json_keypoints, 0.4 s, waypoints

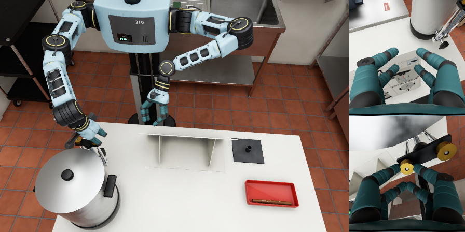R 584 -86 1200, -18 9 -98, -46 -89 0, 19, tips 18 -17 131, 19 18 131, -19 5 127, -19 -6 127. L 491 118 1198, 66 -25 -71, -35 -94 1, 31, tips 19 24 131, 19 -23 131, -19 -23 131, -19 23 131. Base. Camera 1007 219 1984, -57 -1 -82, -5 100 3
{"right": {"points": [606.6, -96.9, 1317.2, 593.4, -68.5, 1199.7, 575.6, -103.0, 1199.8], "thumb": [18.1, -17.3, 130.9], "index": [18.6, 17.7, 130.9], "middle": [-18.6, 5.1, 126.9], "ring": [-18.6, -6.3, 126.9]}, "left": {"points": [411.5, 147.6, 1282.4, 482.2, 94.0, 1197.8, 499.7, 141.4, 1197.5], "thumb": [18.5, 24.1, 131.0], "index": [18.6, -22.7, 131.1], "middle": [-18.6, -22.9, 131.1], "ring": [-18.6, 22.8, 131.2]}, "base": [0.0, 0.0, 0.000]}

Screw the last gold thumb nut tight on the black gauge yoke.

{"right": {"points": [606.1, -97.3, 1331.8, 599.8, -56.1, 1214.2, 568.1, -116.2, 1214.5], "thumb": [18.2, -36.5, 131.2], "index": [18.6, 35.7, 131.1], "middle": [-18.6, 27.8, 129.9], "ring": [-18.6, -28.2, 130.1]}, "left": {"points": [410.4, 146.5, 1283.9, 467.1, 54.8, 1199.6, 512.8, 178.3, 1198.8], "thumb": [18.5, 65.1, 131.1], "index": [18.6, -65.4, 130.9], "middle": [-18.6, -65.4, 131.0], "ring": [-18.6, 65.6, 131.1]}, "base": [-0.1, 0.1, 0.000]}
